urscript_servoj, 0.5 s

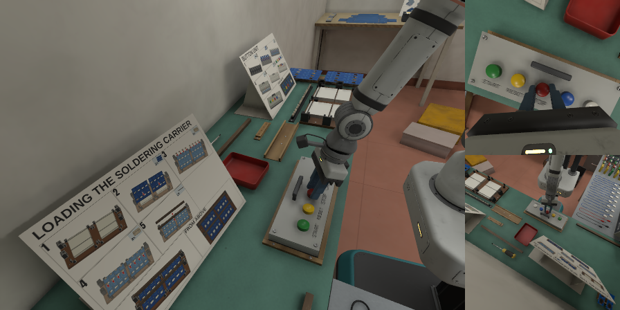R joints -13 15 141 7 10 -13, 433 92 860, 24 8 -97, 33 -94 1, 28. Torso joints 450. Base. Camera 451 613 1370, 30 -73 -61, -94 -33 -6
servoj([-0.2290, 0.2626, 2.4532, 0.1218, 0.1699, -0.2229])
rq_move(190)
set_torso([0.450])
set_base([0.000, 0.000, 0.0000])

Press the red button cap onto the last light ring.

servoj([-0.2299, 0.2971, 2.4544, 0.1500, 0.1349, -0.2501])
rq_move(213)
